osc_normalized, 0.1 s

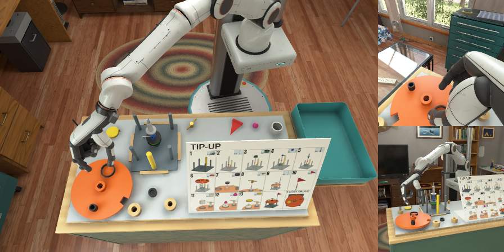R 585 -738 135, 50 2 -86, 3 -100 -1, 32, tips 21 29 176, 22 104 178, 9 62 105, -14 58 94, -30 56 84. Camera 920 -484 892, -48 9 -87, 20 98 -1

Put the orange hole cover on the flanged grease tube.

[0.032, -0.034, -0.054, 0.004, 0.006, -0.016, 0.53, 0.000, 0.000, 0.000, 0.000, 0.000, 0.000, 0.000, 0.000, 0.000, 0.000, 0.000, 0.000, 0.000, 0.000, 0.000]
